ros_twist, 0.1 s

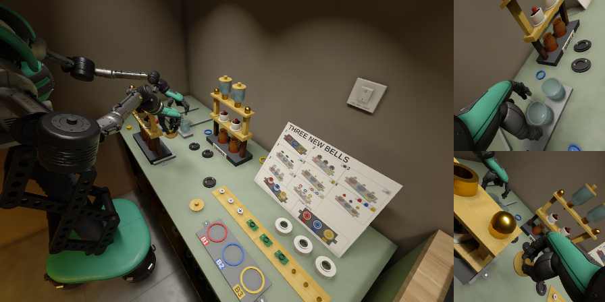R 433 -188 957, 0 0 -100, 97 25 0, 7, tips 14 33 124, 24 53 126, 6 56 125, -10 43 56, -22 41 51. L 594 92 870, 0 0 -100, -87 50 0, 72, tips 15 -3 125, 24 -90 125, 6 -90 126, -10 -41 66, -21 -39 60. Base. Camera 173 -912 1443, 48 61 -62, 80 -59 4

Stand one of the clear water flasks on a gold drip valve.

right_twist: {linear: {x: 0.000, y: 0.000, z: 0.000}, angular: {x: 0.00, y: 0.00, z: 0.00}}
right_gripper: {position: 0.000}
right_thumb: {thumb_x: 0.000, thumb_y: 0.000, thumb_z: 0.000}
right_index: {index_x: 0.000, index_y: 0.000, index_z: 0.000}
right_middle: {middle_x: 0.000, middle_y: 0.000, middle_z: 0.000}
right_ring: {ring_x: 0.000, ring_y: 0.000, ring_z: 0.000}
right_little: {little_x: 0.000, little_y: 0.000, little_z: 0.000}
left_twist: {linear: {x: -0.003, y: -0.002, z: -0.075}, angular: {x: 0.00, y: 0.00, z: 0.04}}
left_gripper: {position: 0.064}
left_thumb: {thumb_x: 0.000, thumb_y: 0.000, thumb_z: 0.000}
left_index: {index_x: 0.000, index_y: 0.000, index_z: 0.000}
left_middle: {middle_x: 0.000, middle_y: 0.000, middle_z: 0.000}
left_ring: {ring_x: 0.000, ring_y: 0.000, ring_z: 0.000}
left_little: {little_x: 0.000, little_y: 0.000, little_z: 0.000}
cmd_vel: {linear: {x: 0.000, y: 0.000}, angular: {z: 0.00}}
